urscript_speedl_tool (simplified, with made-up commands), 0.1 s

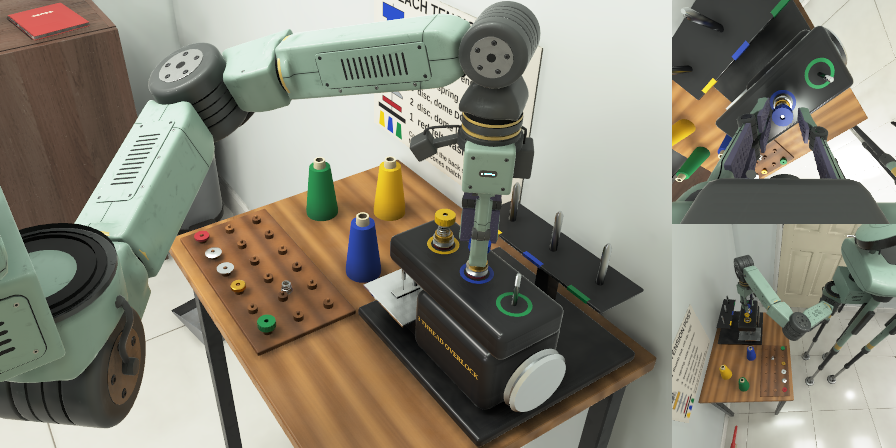R 154 520 664, 0 100 0, -18 0 -98, 36. Base. Camera 715, -2 59 80, 100 3 0

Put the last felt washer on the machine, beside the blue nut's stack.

speedl(in_tool([-0.026, -0.010, -0.080, 0.00, 0.00, -0.38]), a=5)
rq_move(179)
set_base([0.000, 0.000, 0.00])
